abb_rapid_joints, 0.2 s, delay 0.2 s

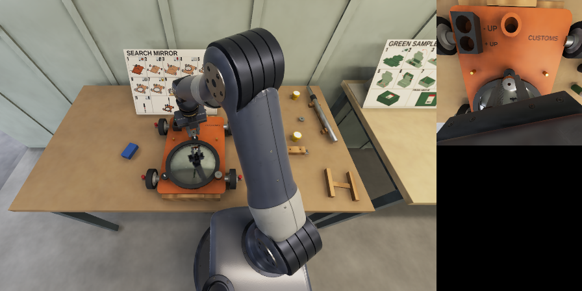R joints -32 42 82 0 56 -167, 468 255 109, -1 0 -100, 31 -95 0, 25. Torso joints 463. Base. Head 0 57. Camera 10 154 716, 54 0 -84, 0 -100 0
MoveAbsJ [-31.9,42.2,82.3,0.2,55.7,-166.5], vmax, fine, tool0;
g_MoveTo 25.0;
Set_torso [462.9];
Set_base [0.0,0.0,0.0];
Set_head [0.0,57.0];

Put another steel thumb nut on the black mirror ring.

MoveAbsJ [-31.8,44.2,83.0,0.2,53.1,-166.6], vmax, fine, tool0;
g_MoveTo 10.2;
Set_base [0.0,-0.2,0.0];
